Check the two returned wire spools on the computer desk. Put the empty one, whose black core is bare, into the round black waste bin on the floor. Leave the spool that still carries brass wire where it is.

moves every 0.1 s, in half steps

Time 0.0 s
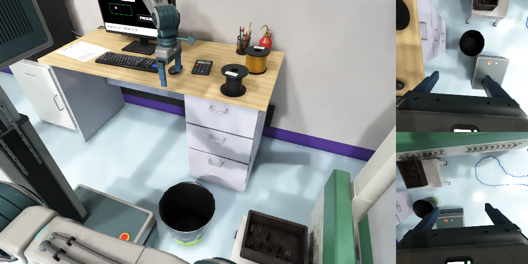C542 R501622264500600500462500407110e419587297 L471616456500600500462500408110e429535532

R498498500 L496496501500500500461
L507498507
L521500518
L548506538
L575512557
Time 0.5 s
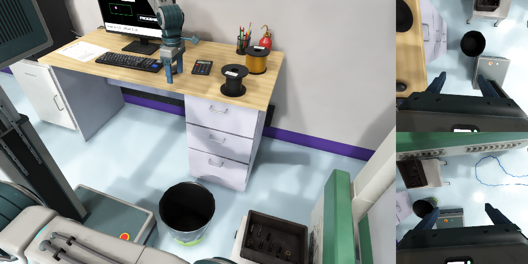C542 R501622264500600500462500407110e419587297 L474617458500600500462500408076e432530532

L596516572
L605516579
R496496499 L606516584
L606516584500500498500
L606518584
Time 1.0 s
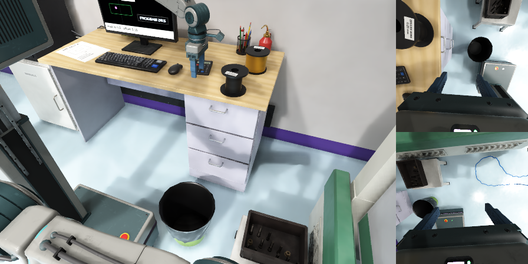C542 R500622264500600500462500407110e419587297 L498621476500600500462500407071e430540531

L607518580
L607520580
L609520580
L609520580
L607520580
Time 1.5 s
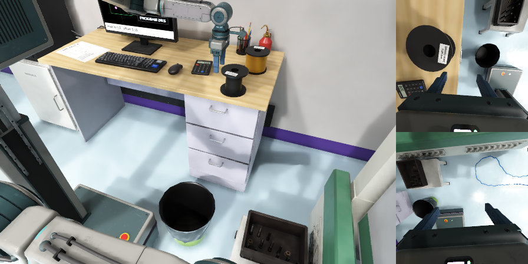C542 R501622264500600500462500407110e419587297 L521625493500600499462499407071e433563520

L593516569
L571512552
L545506531
L522502514
hold
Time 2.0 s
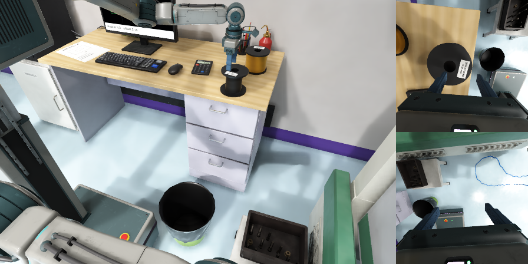C542 R501622264500600500462500407110e418587297 L534628502500600500462500408071e443572509

hold
L498496500
hold
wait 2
L496494499
L494492499
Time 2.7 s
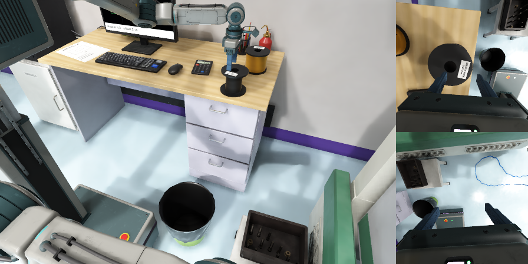C542 R501622264500600500462500407110e418587297 L534628502500600500462500408071e443572509

hold
L496494499
hold
hold
L501502496
L502512492
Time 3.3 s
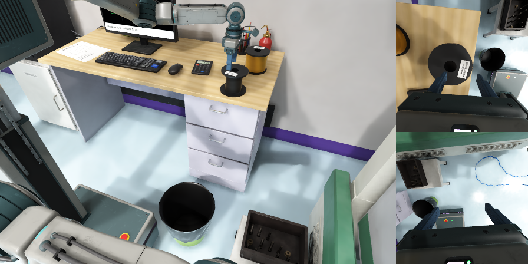C542 R501622264500600500462500407110e419587297 L534628502500600500462500408071e443572509

L506526489
L507538485
L506544489
L503548493
L501544496
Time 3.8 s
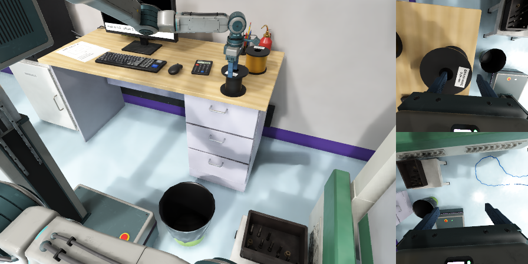C542 R501622264500600500462500407110e419587297 L535636500500600500462500407071e444577504

L498542498
L496532499
L496522499
L496510499
hold
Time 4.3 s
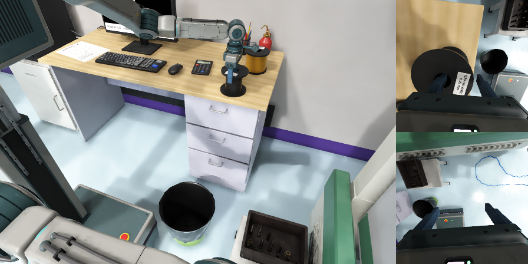C542 R501622264500600500462500407110e418587297 L535643500500600500462500408071e445580501

hold
L498496500500500500460
L498496500500500500460
L498496500500500500460
hold
L496496499500500500460
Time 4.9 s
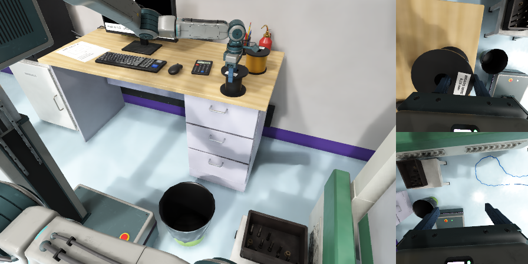C542 R501622264500600500462500407110e418587297 L535643500500600500462500408051e445580501

L496496499500500500490
L496496499500500500490
L496496499500500500490
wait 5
L497488495
L493474493
L487446483
L475424471
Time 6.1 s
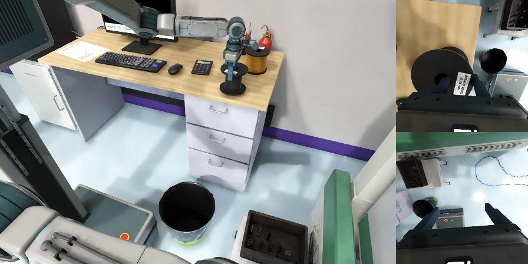C542 R501622264500600500462500407110e418587297 L534639499500600500462500407051e444579502

L458420443
L440434419
L426462400
L419486391
L414504386
